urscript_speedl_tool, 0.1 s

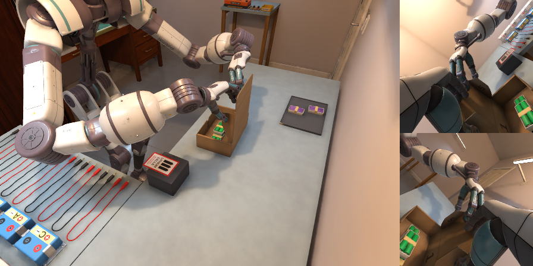R 109 537 753, 54 83 14, 46 -43 77, 68, tips 23 13 154, 29 101 155, 6 102 154. L 165 535 868, 20 83 -53, 35 44 83, 68, tips 22 -13 153, 30 -101 154, 6 -102 155. Base. Camera 1582, -1 66 75, 100 1 0

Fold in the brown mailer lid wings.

speedl(in_tool([-0.035, -0.135, -0.134, 0.16, 0.33, 0.45]), a=5) # right
rq_move(119) # right
set_thumb([-0.011, -0.001, -0.001]) # right
set_index([0.000, -0.022, 0.000]) # right
set_middle([0.000, -0.011, 0.000]) # right
speedl(in_tool([-0.028, 0.131, -0.134, -0.21, 0.33, -0.45]), a=5) # left
rq_move(122) # left
set_thumb([0.000, 0.000, 0.000]) # left
set_index([0.000, 0.000, 0.000]) # left
set_middle([0.000, 0.000, 0.000]) # left
set_base([0.000, 0.000, 0.00])
